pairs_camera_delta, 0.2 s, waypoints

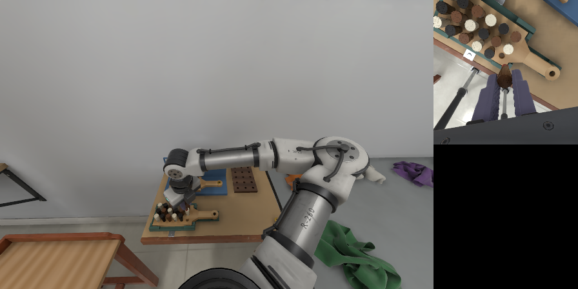R -114 220 536, -5 75 66, 69 -45 57, 17. Base. Camera 648, 0 -80 -60

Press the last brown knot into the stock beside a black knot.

position x=-7 y=+13 z=+4 rotation rx=-0.2 ry=-0.2 rz=+0.3 grip=-17 | base forward=-1 left=+0 turn_left=+0.0
